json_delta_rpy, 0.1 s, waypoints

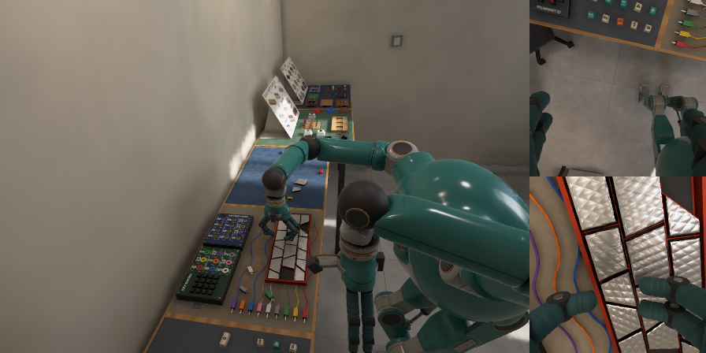R 521 -65 38, -2 0 -100, -96 29 2, 36, tips 0 -27 130, 12 26 131, -12 26 130. L 368 378 265, 0 0 -100, 0 -100 0, 126, tips 0 75 145, 12 -74 147, -12 -74 147. Base. Camera 468 758 786, 9 -85 -52, -100 -5 -8

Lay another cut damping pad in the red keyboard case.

{"right": {"position": {"x": -4.8, "y": -54.1, "z": 21.9}, "rotation": {"roll": -0.3, "pitch": 0.1, "yaw": -32.3}, "grip": 0.29, "thumb": {"thumb_x": 0.0, "thumb_y": -0.3, "thumb_z": 0.0}, "index": {"index_x": 0.0, "index_y": 0.2, "index_z": -0.1}, "middle": {"middle_x": 0.0, "middle_y": 0.2, "middle_z": -0.1}}, "left": {"position": {"x": -0.2, "y": -0.4, "z": 0.4}}, "base": {"forward": -0.3, "left": 0.9, "turn_left": 0.0}}
